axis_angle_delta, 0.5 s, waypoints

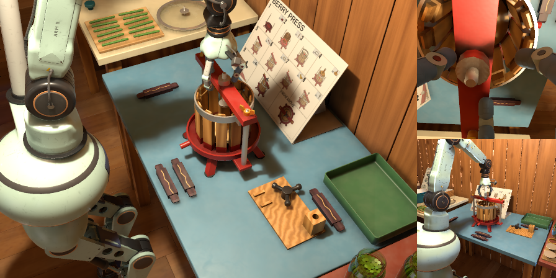R 396 -75 275, 1 0 -100, -89 45 0, 66, tips 0 -42 147, 35 20 147, -35 20 146. Base. Camera -53 -998 1136, 28 62 -73, 91 -42 -1

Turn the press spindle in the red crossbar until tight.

position: 1.4 -0.7 -0.1; gripper: 6.5; thumb: 0.0 0.2 0.0; index: 0.0 0.0 0.0; middle: 0.0 0.0 0.0
base: 0.0 0.0 0.0
